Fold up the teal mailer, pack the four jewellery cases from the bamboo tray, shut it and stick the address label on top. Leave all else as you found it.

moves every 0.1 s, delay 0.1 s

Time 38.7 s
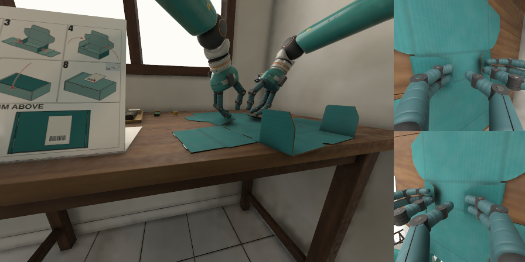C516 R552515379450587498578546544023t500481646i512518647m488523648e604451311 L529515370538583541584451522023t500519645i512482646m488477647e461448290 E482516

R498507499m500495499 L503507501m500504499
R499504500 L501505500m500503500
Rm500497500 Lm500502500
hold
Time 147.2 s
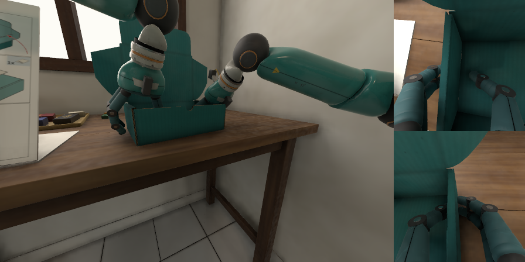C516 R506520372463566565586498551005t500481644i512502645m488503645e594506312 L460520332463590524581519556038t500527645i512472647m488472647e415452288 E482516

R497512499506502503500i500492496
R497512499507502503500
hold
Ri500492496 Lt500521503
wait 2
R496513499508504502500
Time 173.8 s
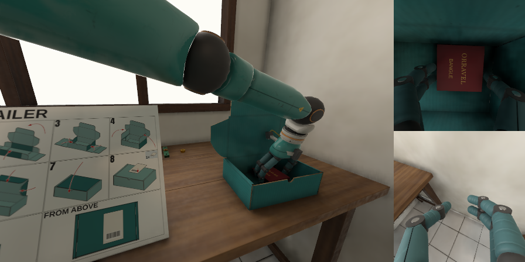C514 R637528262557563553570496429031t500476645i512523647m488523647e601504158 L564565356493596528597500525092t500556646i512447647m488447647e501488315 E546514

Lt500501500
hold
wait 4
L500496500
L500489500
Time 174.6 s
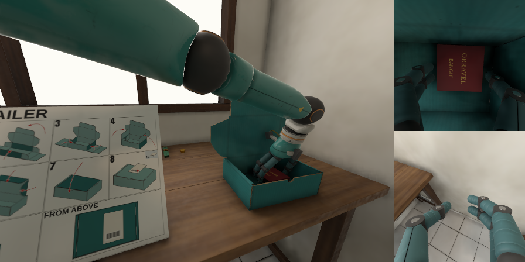C514 R637528262557563553570496429031t500476645i512523647m488523647e601504158 L564565356493596528597500525097t500558646i512444647m488444647e501488315 E546514

L500478500
L500468500
L500457500
L497452499t500494500i500503500m500503500
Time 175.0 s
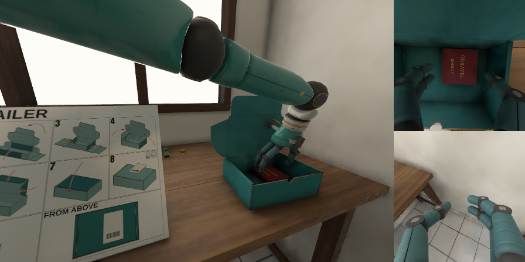C514 R637527262557563553570496429031t500476645i512523647m488523647e601504158 L564554356493596528597500525097t500558646i512444647m488444647e499482318 E546514

L487453494500502500500i500504500m500504500
L475457489500503500500
L467460487500504501500i500504500m500503500
L465461488499506501500i500501500
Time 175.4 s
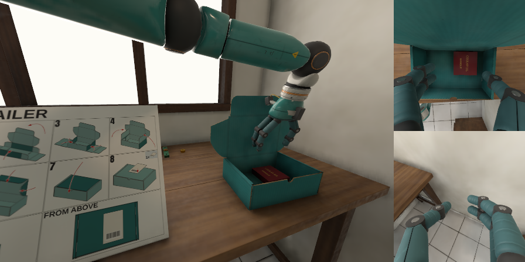C514 R637528262557563553570497429031t500476645i512523647m488523647e601504158 L557534353494595529598499522088t500552646i512447647m488447647e489468325 E546514

L463462489499507501500t500501500i500502500
L461464492499508501500t500499500i500502500m500502500e456472513
L459467496499510500500t500493500i500507500m500507500e453475510
L456469499499512501500t500498500i500501500m500501500
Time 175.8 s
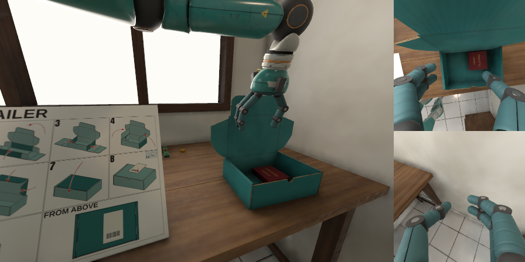C514 R637528262557563553570497429031t500476645i512523647m488523647e601504158 L540517348497596529599500510086t500552646i512450647m488449647e470455333 E546514

L455471504499513501500t500501500i500499500
L453478508498515501500
L453480512499517500500
L453483516499518500500
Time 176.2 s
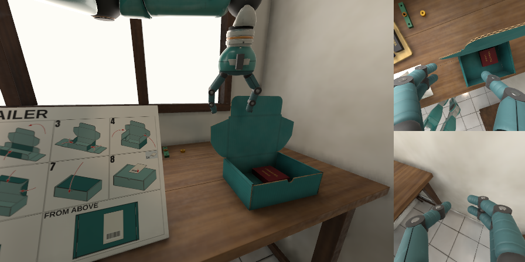C514 R637528262557563553570497429031t500476645i512523647m488523647e601504158 L521506350503596528599500489084t500551646i512450647m488450647e447448335 E546514

L454487519499518501500
L455491521499518501500
L456494522499518500500
L455497523499518500500
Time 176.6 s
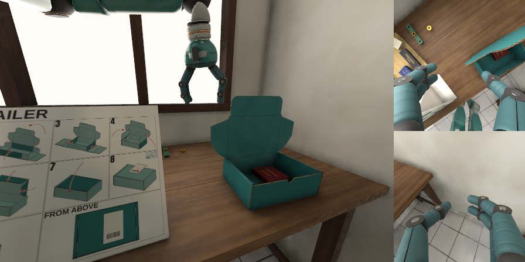C514 R637528262557563553570497429031t500476645i512523647m488523647e601504158 L501501359510596526593500462084t500551646i512450647m488450647e423448332 E546514

L453501523500519500500
L452505521500518500500
L452510518500517501500
L452515515500516501500
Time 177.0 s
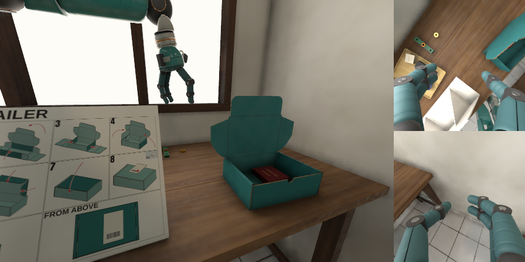C514 R637528262557563553570497429031t500476645i512523647m488523647e601504158 L480502368517596522579500439084t500551646i512450647m488450647e404450325 E546514

L453521511500514500500
L454525508500512500500
L456529504500511500500
L458532501500509500500e480503481
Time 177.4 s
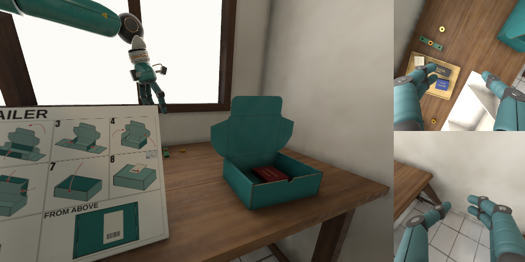C514 R637528262557563553570497429031t500476645i512523647m488523647e601504158 L459512372520596518565500424084t500551646i512450647m488450647e391450315 E546514

L460535499500508500500
L463537497500507500500
L464539495500505501500
L466540493500504500500
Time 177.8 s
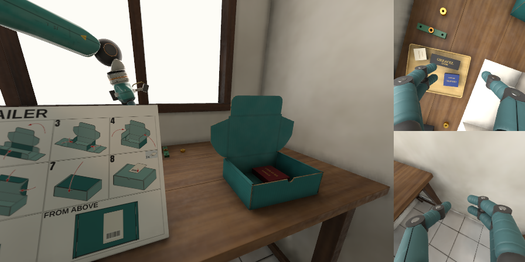C514 R637527262557563553570496429031t500476645i512523647m488523647e602504158 L442527371522596515556500417084t500551646i512450647m488450647e384451308 E546514

L468539492500504500500
L470538492500503500500
L473536493500503500500
L478530494e499505501
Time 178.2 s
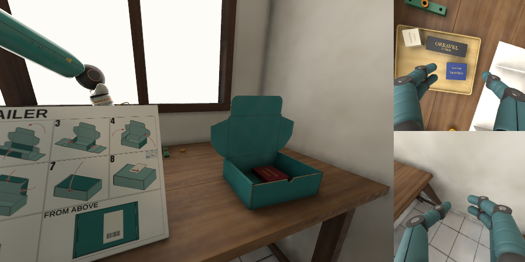C514 R637527262557563553570496429031t500476645i512523647m488523647e602504158 L429544368523596514551500414084t500551646i512450647m488450647e382450304 E546514

L487518496500501501500
hold
hold
hold
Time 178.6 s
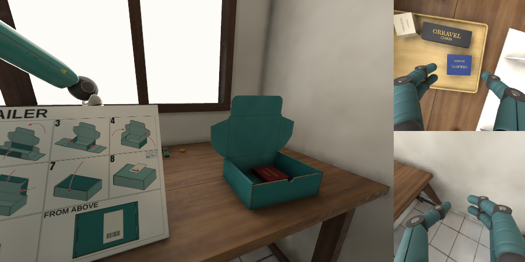C514 R637527262557563553570496429031t500476645i512523647m488523647e602504158 L424551366522597513550500413084t500551646i512450647m488450647e381451305 E546514

hold
L500511500
L499522501
L499526501
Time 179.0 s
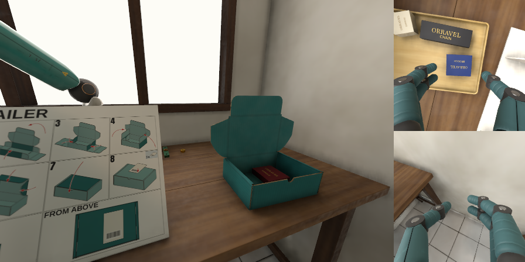C514 R637527262557563553570496429031t500476645i512523647m488523647e602504158 L424554366522597513550500413084t500551646i512450647m488450647e382452306 E546514

L500524501
L500519500
L499514500t500495500i500503500m500503500
L499508500t500488500i500511500m500511500
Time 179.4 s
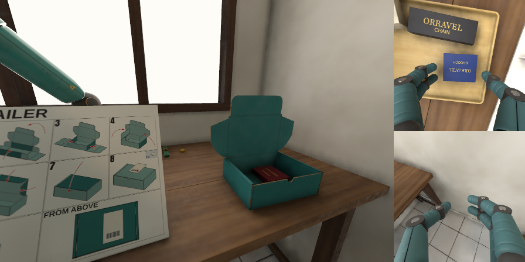C514 R637527262557563553570496429031t500476645i512523647m488523647e602504158 L424563367522597513550500413084t500551646i512450647m488450647e386454312 E546514

L500504500t500488500
Li500511500m500511500
Lt500496500i500512500m500511500
Lt500501500i500500499m500500499
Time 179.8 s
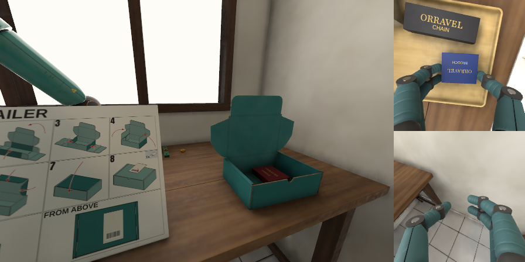C514 R637527262557563553570496429031t500476645i512523647m488523647e602504158 L424565367522597513550500413063t500541646i512461647m488461647e387454313 E546514

Lt500494499i500501499m500502499
Lt500487498i500504499m500504499
L500497500t500485498i500508499m500508499
L500491500t500488498i500509499m500509499
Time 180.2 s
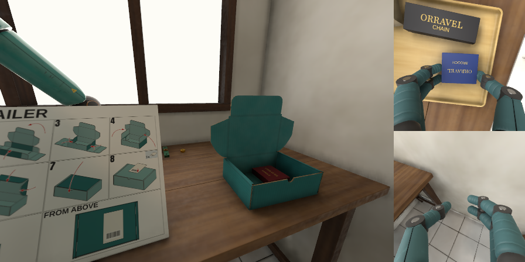C514 R637527262557563553570496429031t500476645i512523647m488523647e602504158 L424565367522597513550500413060t500539645i512461646m488461646e387454313 E546514

L500483500t500486498i500512499m500512499
L502477501m500513499
L512470504500499500500
L522464506500497500500
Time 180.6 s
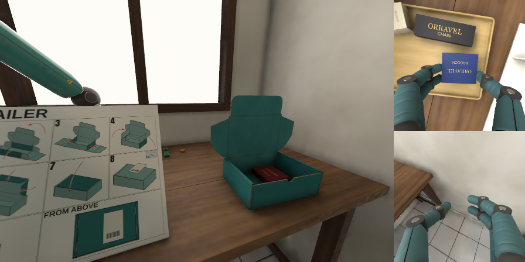C514 R637527262557563553570496429031t500476645i512523647m488523647e602504158 L424557367522597513550500414059t500538645i512462647m488462647e385453309 E546514

L530459508499496500500
L532458508499495500500
L535458507500494500500
L536459505500493500500
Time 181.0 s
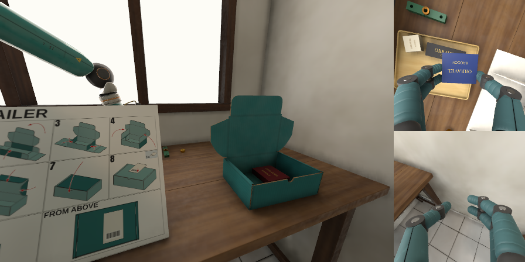C514 R637527262557563553570496428031t500476645i512523647m488523647e602504158 L437539370521597514556500417059t500538645i512462647m488462647e384451308 E546514

L538459504500492500500
L539461502500491500500
L541463499500489500500
L542465497500488500500
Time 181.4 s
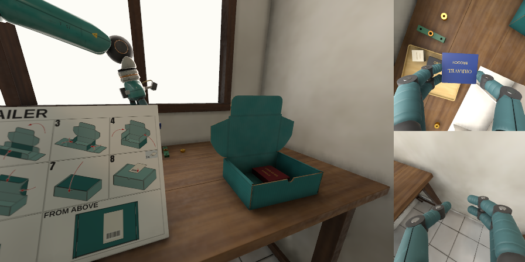C514 R637527262557563553570496428031t500476645i512523647m488523647e602504158 L454521372519597517566500425059t500538645i512462647m488462647e388450312 E546514

L543468493500486500500
L544471488500484500500
L545474483500483500500
L545478481500482500500e533495519
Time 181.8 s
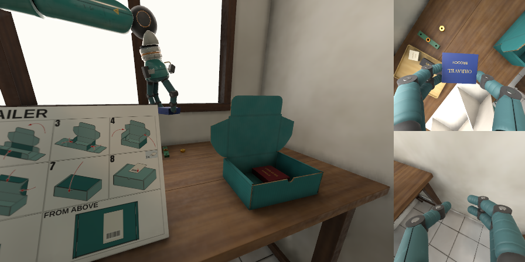C514 R637527262557563553570496428031t500476645i512523647m488523647e602504158 L473507368515597521581501442059t500538645i512462647m488462647e397450320 E546514

L545483477500481500500
L545487474500481500500
L544495473499481500500
L546499474500481499500
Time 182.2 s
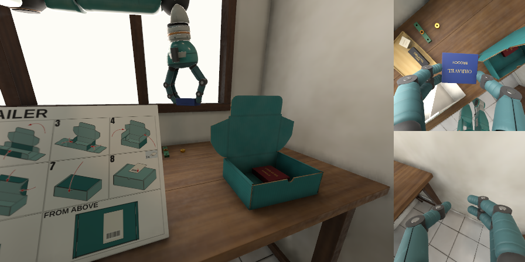C514 R637527262557563553570496428031t500476645i512523647m488523647e602504158 L493501358509597525594500466059t500538645i512462647m488462647e412448328 E546514

L547505474500481500500e552496513
L548510476500482500500e555496509
L548516480500484500500
L548520484500486499500
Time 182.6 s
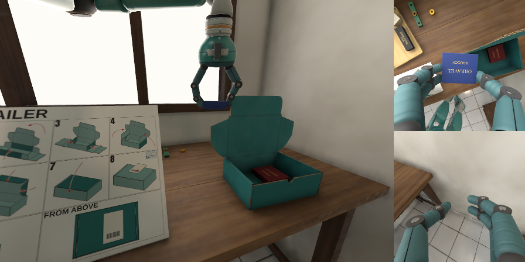C514 R637527262557563553570496428031t500476645i512523647m488523647e601504158 L513504347502597526600500493059t500538645i512462647m488462647e435447334 E546514

L546526490500487500500
L546529494500489500500
L545531499500491499500
L544533503500492499500
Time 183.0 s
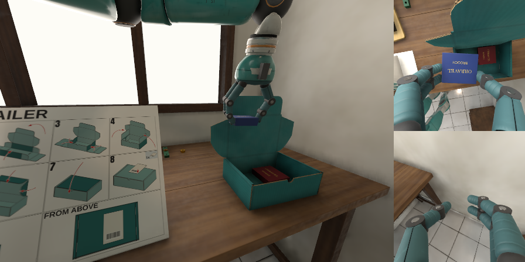C514 R637528262557563553570496428031t500476645i512523647m488523647e601504158 L534515343497597525599501511059t500538645i512462647m488462647e459452335 E546514

L542534507501493499500
L541535509501495499500
L539535511500496500500
L536533512500496500500
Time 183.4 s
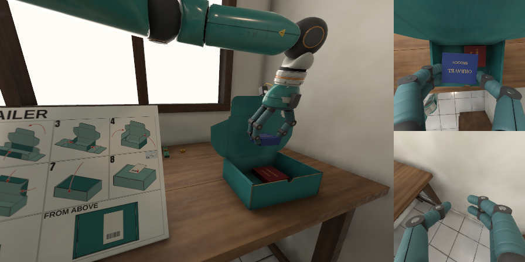C514 R637528262557563553570496428031t500476645i512523647m488523647e601504158 L552530346494597525598500521059t500538645i512462647m488462647e479462330 E546514

L531529512501497499500
L526524512
L515514508
L505504503500500499500
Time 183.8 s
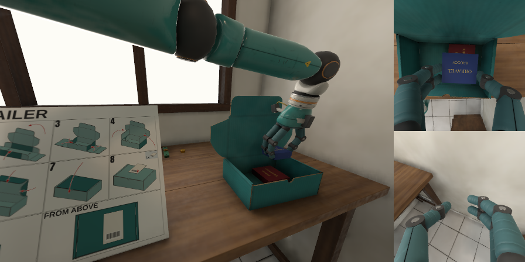C514 R637528262557563553570496428031t500476645i512523647m488523647e601504158 L564542351493597525597500525059t500538645i512462647m488462647e495473321 E546514

hold
hold
L498514504
L498527509
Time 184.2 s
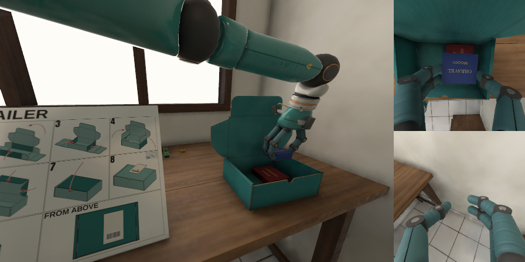C514 R637528262557563553570496429031t500476645i512523647m488523647e601504158 L565543352494597525597499525059t500538645i512462647m488462647e497474320 E546514

L498533508
L499531505
L500526503501500500500
L500519502t500489499i500508499m500509499
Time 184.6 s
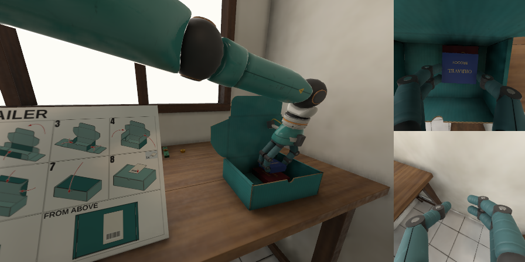C514 R637528262557563553570496429031t500476645i512523647m488523647e601504158 L564557355494597525597500525059t500538645i512462647m488462647e498482318 E546514

L500510501t500496500i500503500m500503500
Lt500501500i500499500m500499500
Lt500502500i500498500m500498500
Lt500503500i500497500m500497500
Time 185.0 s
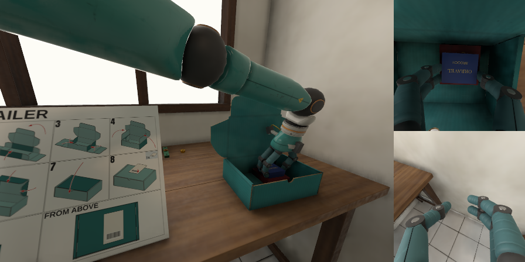C514 R637528262557563553570496429031t500476645i512523647m488523647e601504158 L564560355494597525597500525062t500540646i512461647m488461647e499485316 E546514

L500500500t500504500i500496500m500496500
Lt500508500i500493500m500493500
Lt500506500
Lt500503500
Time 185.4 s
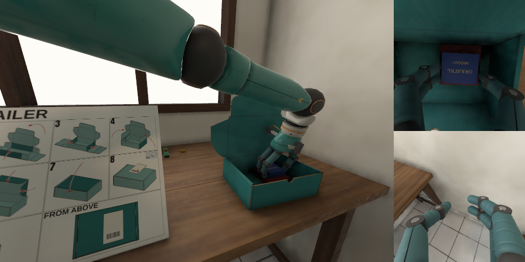C514 R637528262557563553570496429031t500476645i512523647m488523647e601504158 L564561355494597525597500525073t500546646i512456647m488456647e499485317 E546514

Li500499500
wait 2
L500495500
L500489500
L500478500
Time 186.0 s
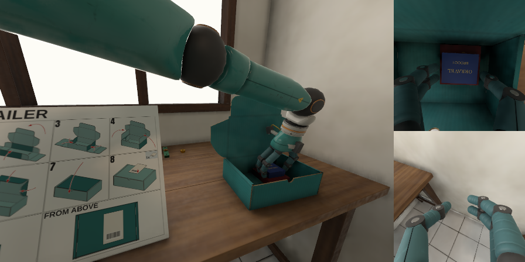C514 R637528262557563553570496429031t500476645i512523647m488523647e601504158 L564560355494597525597500525077t500548646i512454647m488453647e499485317 E546514

L500470500
L500468500
L497471498t500496500i500504500m500504500
L486470493499499500500t500495500i500505500
